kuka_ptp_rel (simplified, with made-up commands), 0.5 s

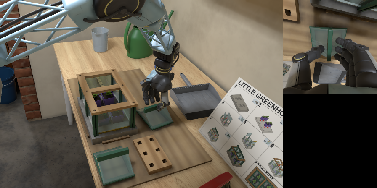R joints 17 60 41 91 -44 46 -57, 773 156 102, -2 8 -100, -15 99 8, 33, tips 0 -30 176, 30 26 178, 0 26 178, -30 27 178. Torso joints 571. Base. Camera 339 -653 787, 33 75 -57, 93 -36 6

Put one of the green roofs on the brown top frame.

PTP_REL {A1 -0.46, A2 0.93, A3 -0.74, A4 -0.29, A5 -0.44, A6 -0.84, A7 0.17}
GRIP(24.4)
SET_thumb({thumb_x 0.0, thumb_y 3.9, thumb_z -1.0})
SET_index({index_x 0.0, index_y -2.3, index_z 0.0})
SET_middle({middle_x 0.0, middle_y -4.1, middle_z -0.5})
SET_ring({ring_x 0.0, ring_y -3.7, ring_z 0.0})
